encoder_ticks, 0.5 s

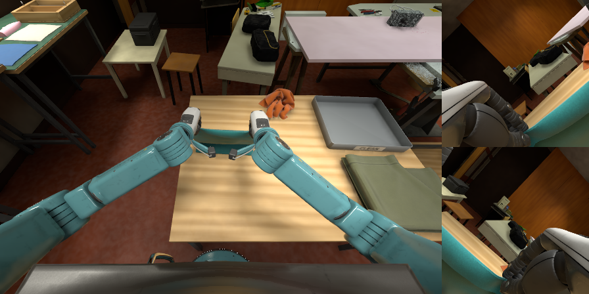R joints 29 21 -47 115 -21 -76 56, 530 -110 897, 44 -3 -90, 90 -6 44, 0, tips 15 36 125, 22 52 126, 6 51 125. L joints 38 24 -56 111 -13 -72 61, 546 82 896, 44 -2 -90, -90 5 -44, 0, tips 15 -36 125, 22 -51 126, 8 -50 125. Torso joints 308. Base. Head 0 55. Camera 140 0 1353, 57 0 -82, 0 -100 0
2374,2282,1511,3355,1810,1184,2685,0,15,36,125,22,52,126,6,51,125,2482,2324,1407,3308,1896,1234,2737,0,15,-36,125,22,-51,126,8,-50,125,308,0,0,2048,2048,2674

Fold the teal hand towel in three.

2263,2302,1469,3360,1660,1250,2776,0,19,72,107,18,27,114,5,40,119,2373,2349,1374,3327,1745,1282,2815,0,20,-72,107,18,-28,114,5,-40,118,308,0,0,2048,2047,2674
